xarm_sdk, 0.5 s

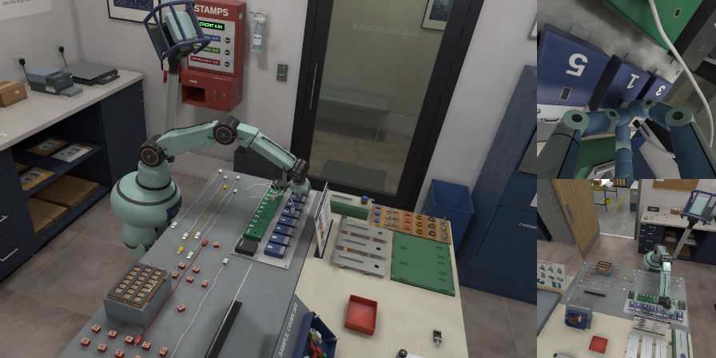R 631 192 943, -1 55 -84, 0 84 55, 4, tips 0 -4 141, 13 4 145, -12 2 144. Base. Camera 885 -1425 2023, -21 82 -53, 95 30 8
arm.set_servo_cartesian([630.9, 192.0, 943.2, 146.9, -0.4, -180.0])
arm.set_gripper_position(25)
arm.move_thumb(0.0, -4.3, 140.9)
arm.move_index(12.9, 3.5, 144.7)
arm.move_middle(-12.5, 2.2, 143.6)
base.move(0.0, 0.0, 0.0)

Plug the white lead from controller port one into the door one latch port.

arm.set_servo_cartesian([631.0, 191.8, 934.6, 144.9, -0.3, -180.0])
arm.set_gripper_position(63)
arm.move_thumb(0.0, -2.2, 139.8)
arm.move_index(-19.1, -6.4, 120.7)
arm.move_middle(17.6, -1.5, 123.6)
base.move(0.1, 0.1, 0.0)
